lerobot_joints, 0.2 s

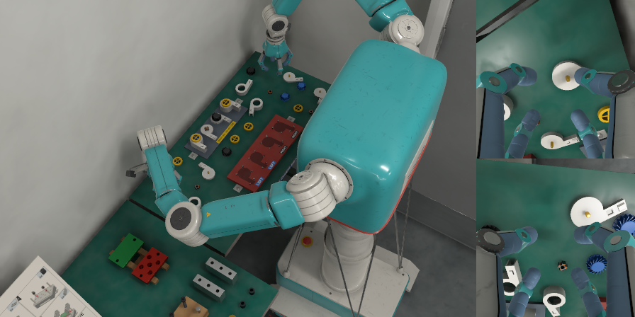R joints 111 49 -144 103 118 -32 -91, 443 -302 869, 0 0 -100, -72 70 0, 51, tips 0 -32 123, 32 0 123, 0 32 123, -32 0 123. L joints 56 42 -52 80 -112 91 54, 525 255 861, 0 -1 -100, 98 20 0, 52, tips 0 33 123, 32 0 123, 0 -32 123, -32 0 123. Torso joints 467. Base. Camera -232 948 2415, 32 -46 -83, -86 -50 -6
{"right_j1.pos": 110.7, "right_j2.pos": 49.2, "right_j3.pos": -144.2, "right_j4.pos": 102.9, "right_j5.pos": 117.7, "right_j6.pos": -31.5, "right_j7.pos": -90.8, "right_grip.pos": 40, "right_thumb_x.pos": 0.0, "right_thumb_y.pos": -32.2, "right_thumb_z.pos": 123.1, "right_index_x.pos": 32.2, "right_index_y.pos": 0.0, "right_index_z.pos": 123.4, "right_middle_x.pos": 0.0, "right_middle_y.pos": 32.1, "right_middle_z.pos": 123.3, "right_ring_x.pos": -32.2, "right_ring_y.pos": 0.0, "right_ring_z.pos": 123.4, "left_j1.pos": 56.2, "left_j2.pos": 42.2, "left_j3.pos": -52.2, "left_j4.pos": 79.7, "left_j5.pos": -112.1, "left_j6.pos": 90.8, "left_j7.pos": 53.8, "left_grip.pos": 41, "left_thumb_x.pos": 0.0, "left_thumb_y.pos": 32.8, "left_thumb_z.pos": 123.0, "left_index_x.pos": 32.5, "left_index_y.pos": 0.0, "left_index_z.pos": 123.1, "left_middle_x.pos": 0.0, "left_middle_y.pos": -32.5, "left_middle_z.pos": 123.1, "left_ring_x.pos": -32.5, "left_ring_y.pos": 0.0, "left_ring_z.pos": 123.1, "t1.pos": 467.4, "forward.pos": 0.0, "left.pos": 0.0, "turn_left.pos": 0.0}

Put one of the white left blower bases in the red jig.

{"right_j1.pos": 110.6, "right_j2.pos": 50.2, "right_j3.pos": -144.7, "right_j4.pos": 104.4, "right_j5.pos": 115.7, "right_j6.pos": -30.9, "right_j7.pos": -89.2, "right_grip.pos": 40, "right_thumb_x.pos": 0.0, "right_thumb_y.pos": -32.1, "right_thumb_z.pos": 123.2, "right_index_x.pos": 32.2, "right_index_y.pos": 0.0, "right_index_z.pos": 123.5, "right_middle_x.pos": 0.0, "right_middle_y.pos": 32.2, "right_middle_z.pos": 123.5, "right_ring_x.pos": -32.2, "right_ring_y.pos": 0.0, "right_ring_z.pos": 123.5, "left_j1.pos": 56.2, "left_j2.pos": 42.2, "left_j3.pos": -52.2, "left_j4.pos": 79.8, "left_j5.pos": -112.1, "left_j6.pos": 90.8, "left_j7.pos": 53.9, "left_grip.pos": 41, "left_thumb_x.pos": 0.0, "left_thumb_y.pos": 32.9, "left_thumb_z.pos": 123.4, "left_index_x.pos": 32.1, "left_index_y.pos": 0.0, "left_index_z.pos": 122.6, "left_middle_x.pos": 0.0, "left_middle_y.pos": -32.1, "left_middle_z.pos": 122.6, "left_ring_x.pos": -32.2, "left_ring_y.pos": 0.0, "left_ring_z.pos": 122.6, "t1.pos": 467.7, "forward.pos": 0.0, "left.pos": 0.0, "turn_left.pos": 0.0}
